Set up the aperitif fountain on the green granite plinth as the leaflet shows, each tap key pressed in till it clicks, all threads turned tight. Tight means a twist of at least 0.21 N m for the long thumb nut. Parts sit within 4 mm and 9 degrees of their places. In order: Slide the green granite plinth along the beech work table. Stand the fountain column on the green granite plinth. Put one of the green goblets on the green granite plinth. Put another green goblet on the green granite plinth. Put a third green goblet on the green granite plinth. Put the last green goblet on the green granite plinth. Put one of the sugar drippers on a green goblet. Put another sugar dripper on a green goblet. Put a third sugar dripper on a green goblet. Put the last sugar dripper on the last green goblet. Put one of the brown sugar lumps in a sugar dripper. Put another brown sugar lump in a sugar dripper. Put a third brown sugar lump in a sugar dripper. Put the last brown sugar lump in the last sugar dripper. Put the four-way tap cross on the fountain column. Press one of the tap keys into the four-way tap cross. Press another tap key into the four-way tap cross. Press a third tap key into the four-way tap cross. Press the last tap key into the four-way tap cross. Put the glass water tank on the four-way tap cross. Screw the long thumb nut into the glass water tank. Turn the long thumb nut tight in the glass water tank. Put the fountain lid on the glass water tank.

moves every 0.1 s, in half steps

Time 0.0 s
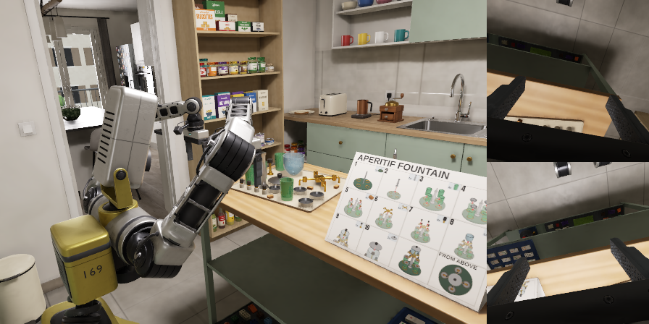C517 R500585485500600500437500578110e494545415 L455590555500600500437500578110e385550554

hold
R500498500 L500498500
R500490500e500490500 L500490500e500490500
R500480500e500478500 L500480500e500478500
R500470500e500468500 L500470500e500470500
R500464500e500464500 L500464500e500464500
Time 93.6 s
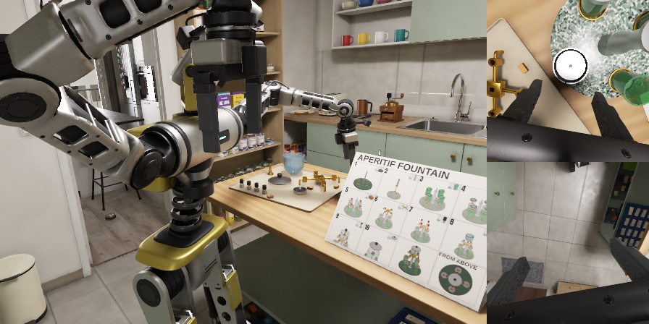C517 R499526363500600500547500588110e435501351 L602598561518598509499509400069e527530576

L462496497509500482500
L482500498
hold
L502500500
hold
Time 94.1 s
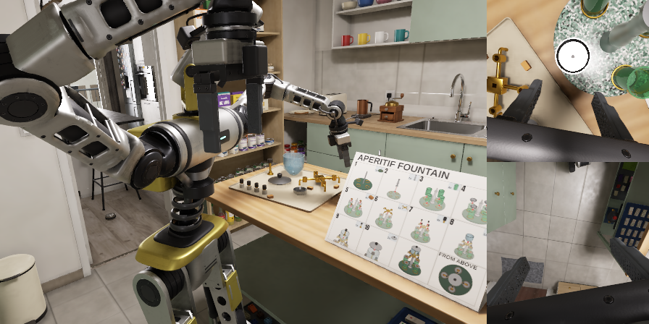C517 R499526363500600500547500588110e435502351 L599598561523597511499512401069e521522576

hold
hold
Le497514505
Le495532511
Le493534513
Le493530511
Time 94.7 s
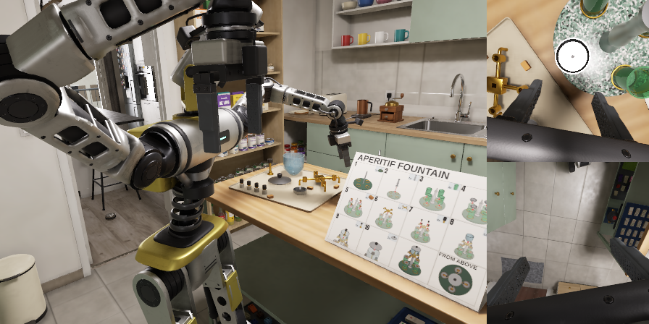C517 R499526363500600500547500588110e435502351 L599598561523597511499512401069e520527578

Le496532509
Le498534508
Le499530506
Le497526505
Le499526504
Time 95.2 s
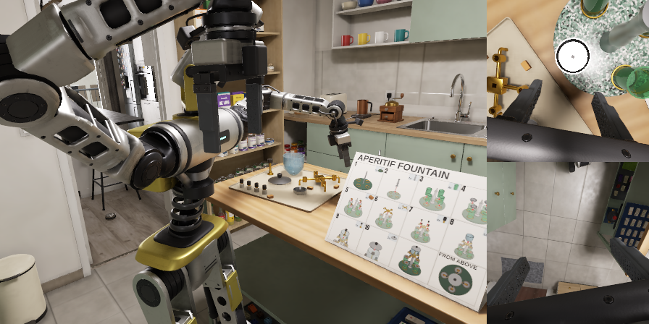C517 R499526363500600500547500588110e435502351 L599598561523597511499512401069e519535580

Le501524502
Le501526502
Le497524503
Le500522502
Le497522503
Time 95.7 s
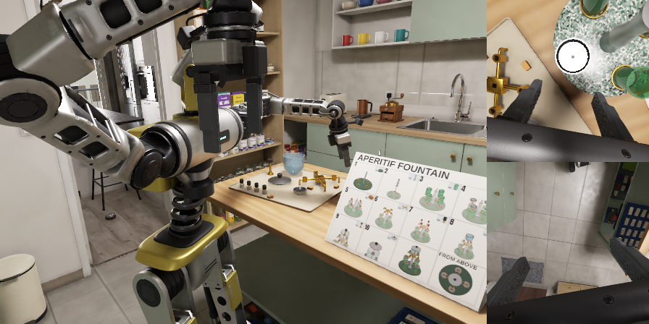C517 R499526363500600500547500588110e435502351 L599598561523597511499512401069e519541580

Le501522502
Re498500500 Le500522500
hold
hold
hold
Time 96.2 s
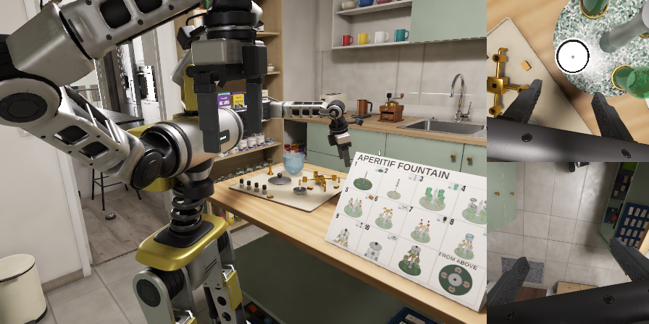C517 R499526363500600500547500588110e435502351 L599598561523597511499512401069e519546581

L477516511499494504500
L451536525496488507500e463506507
L429552538493482511500e448508512
L415562543491480512500e433506512
L408566547490478514500
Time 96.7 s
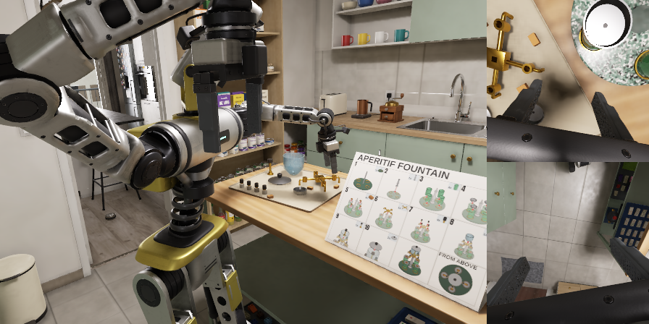C517 R499526363500600500547500588110e435502351 L584609568515598509511508401069e507547583

L408566547490478514500
L410564546488478514500e440504501
L413562542488478514504
L430550534491482510500
L451536525494488507500
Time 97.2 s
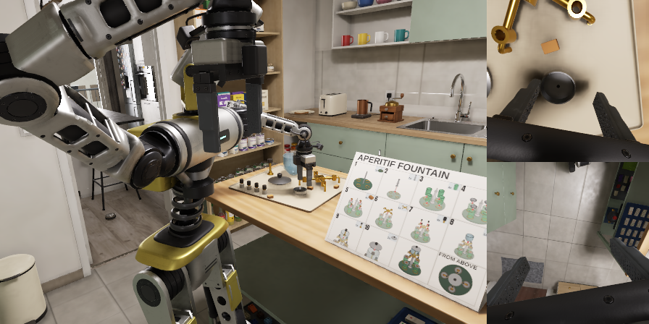C517 R499526364500600500547500588110e435501351 L562625579502600502529501404073e492547584

L474518512497492503500
hold
L500500500
hold
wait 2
L502520500
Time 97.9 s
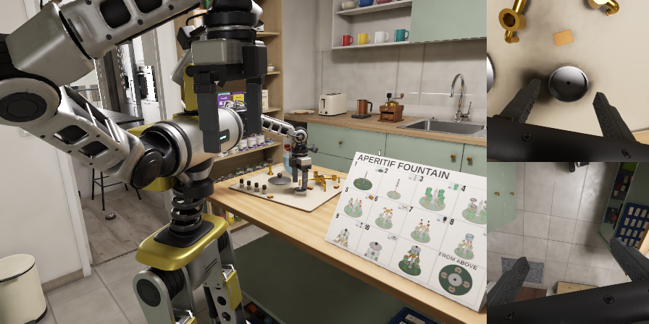C517 R499526363500600500547500588110e435501351 L558628582500600500533500406073e490547583

L502538500e510512500
L502536500
L500524500
hold
L500504500
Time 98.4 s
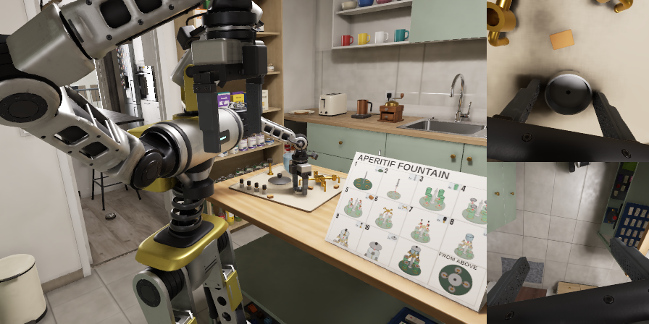C517 R499526363500600500547500588110e435502351 L558635582500600500533500406073e493549584

hold
L500500500500502500483
hold
hold
L500500500500500500496
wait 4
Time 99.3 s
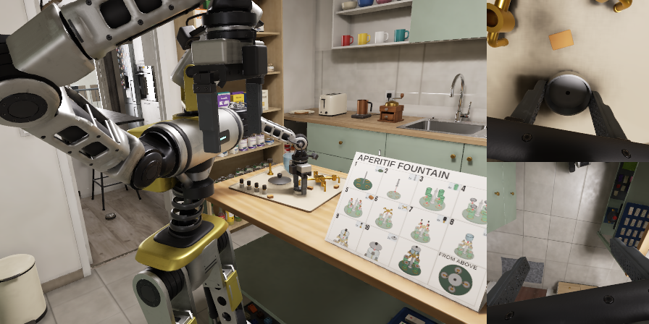C517 R499526363500600500547500588110e435502351 L558635582500600500533500405058e493548584

L502472499
L505440495
L515418481500506500500e492488500
L532410465500510500500e506494501
L553424445500516500500e541496502
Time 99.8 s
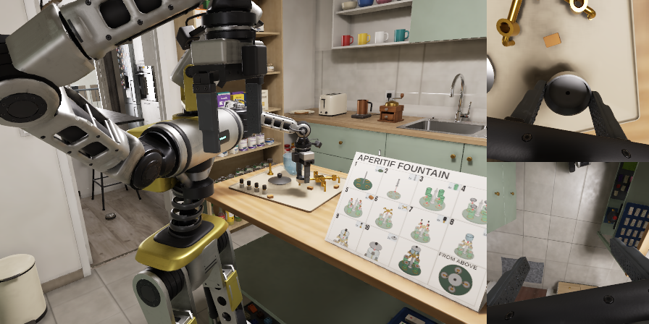C517 R499526363500600500547500588110e435502351 L562619578501600500529500404058e492546584

L567448430500522502500e570498501
L576468420500524502500e587500497
L579480417500524500500e596502489
L579482415500524500500e597500483
L579482417500522500500e597500475
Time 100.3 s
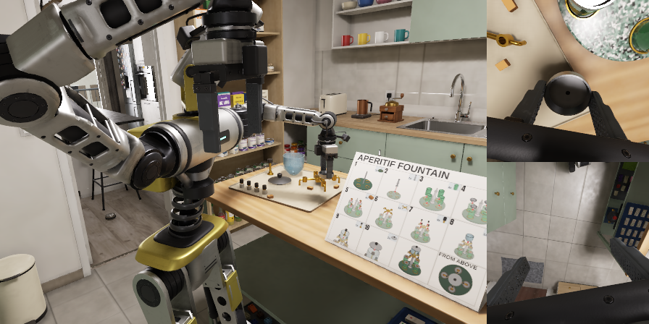C517 R499526363500600500547500588110e435502351 L582609556500600500507500400058e515546581

L579484417500524500500
L579484417499524498500
L576484418499522498500
L570488425500522498500
L550504447500516500500
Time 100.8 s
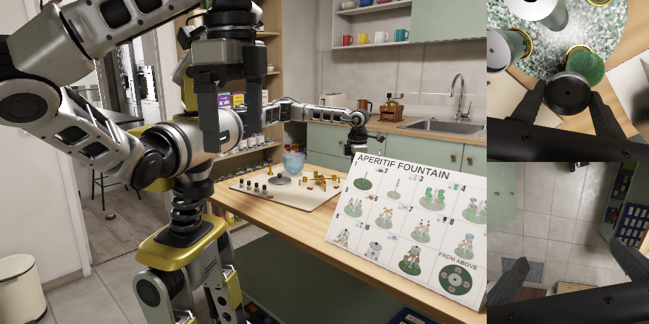C517 R499526363500600500547500588110e435502351 L603605534500600500485500401058e541545570

L528518470500508500500
L511516488
L502506499500502498500
hold
hold
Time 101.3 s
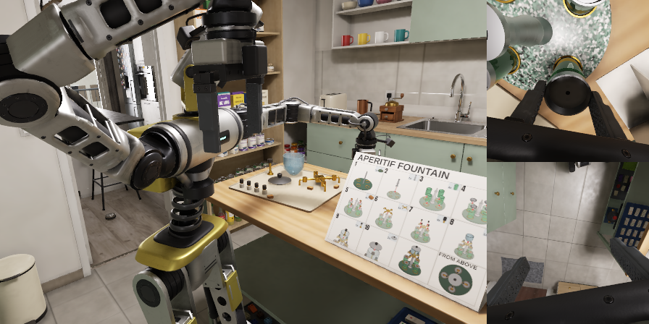C517 R499526363500600500547500588110e435502351 L607608530500600500481500402058e545546566

L500510502
L500520502
L500520502498500501500
L500514500
L500508500500500500500
